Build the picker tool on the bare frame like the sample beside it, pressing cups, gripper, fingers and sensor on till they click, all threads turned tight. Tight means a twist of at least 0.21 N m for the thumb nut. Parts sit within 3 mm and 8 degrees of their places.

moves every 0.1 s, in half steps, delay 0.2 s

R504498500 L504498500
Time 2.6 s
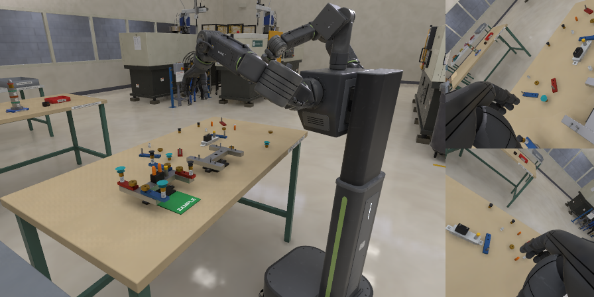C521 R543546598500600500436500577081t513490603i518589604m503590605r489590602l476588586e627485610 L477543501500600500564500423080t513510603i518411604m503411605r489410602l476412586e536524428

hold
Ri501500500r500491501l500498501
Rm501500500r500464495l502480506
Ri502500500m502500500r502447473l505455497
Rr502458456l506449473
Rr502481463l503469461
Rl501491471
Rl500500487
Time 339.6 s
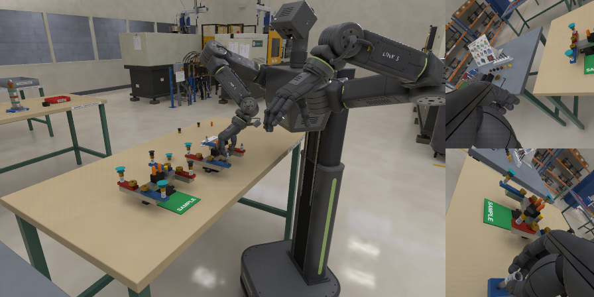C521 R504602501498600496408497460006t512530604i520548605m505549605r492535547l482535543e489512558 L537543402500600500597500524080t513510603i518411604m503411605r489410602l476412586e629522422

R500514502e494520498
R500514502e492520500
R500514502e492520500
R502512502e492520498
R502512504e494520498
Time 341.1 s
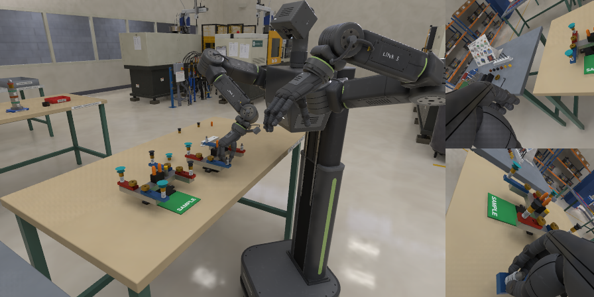C521 R504608501498600496408497460007t512529605i519548605m505549605r492536547l482535542e486520558 L537543402500600500597500524080t513510603i518411604m503411605r489410602l476412586e629522422

R500490504t500499500i500502500m500502500
R500468504t500497500i500504500m500504500
R498440506t501491500i500510500m500509500r500500503l500499503e517440519
R489414522t501486500i500514500m500514500r500499503e527406543
R475404545t500487500i500513500m500513500r500499506l501498505e528400575
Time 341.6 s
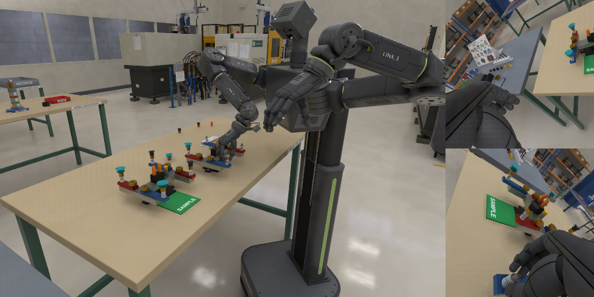C521 R504606501498600496408497460013t512526605i520551605m505552605r492535547l482535542e487518558 L537543402500600500597500524080t513510603i518411604m503411605r489410602l476412586e629522422

R456426575l500499502
R441458602502500500500m501503500r500500504l500500501
R430490618l500500501
R426508622l500500502
R428514622e505540668
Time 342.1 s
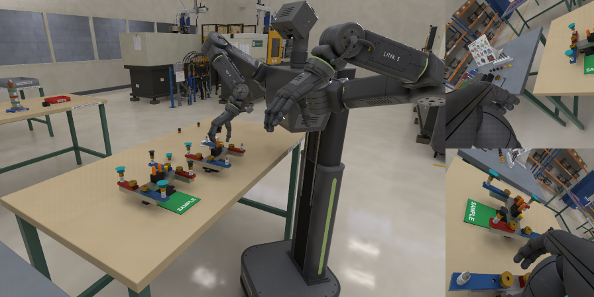C521 R496590514498600496408497460043t512511605i520567605m505567605r492534554l482533547e490503576 L537543402500600500597500524080t513510603i518411604m503411605r489410602l476412586e629523422

R430516620l501500502e516568682
R430516622e534590691
R428518622e554606686
R426518624502502500500e573610670
R426518624e589606649
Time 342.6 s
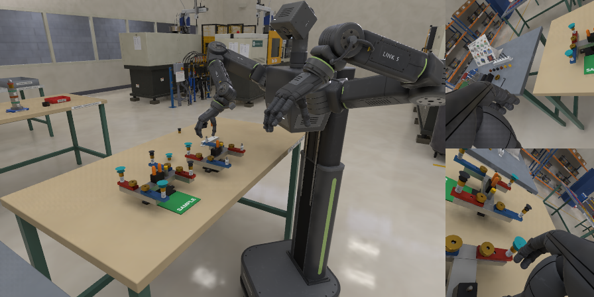C521 R480593539498600497409497460044t512511605i520567605m506567605r492534555l482533550e492512613 L537543402500600500597500524080t513510603i518411604m503411605r489410602l476412586e629523422

R426518624e596596623
R426516624502500500500e595582597
R428516624e590562575
R430516626e582544557
R436516628e575532546
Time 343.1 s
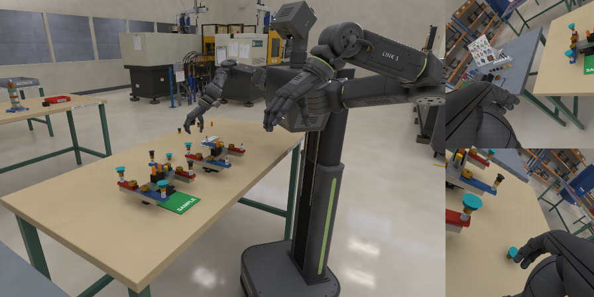C521 R466597562499600497408498460044t512511605i520567605m506567605r492534555l482533550e509533643 L537543402500600500597500524080t513510603i518411604m503411605r489410602l476412586e629523422

R442516630e569528536
R450518634
R454518636
R458518637502500500500
R460518637
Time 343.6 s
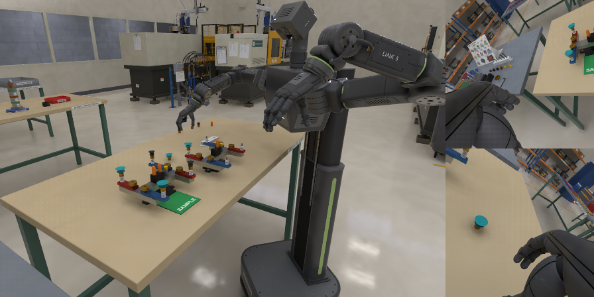C521 R453601589500600498408499460044t512511605i520567605m506567605r492534555l482533550e525541653 L537543402500600500597500524080t513510603i518411604m503411605r489410602l476412586e629523422

R460518637
R460516635
R460518637
R460518637504500502500
R460518637
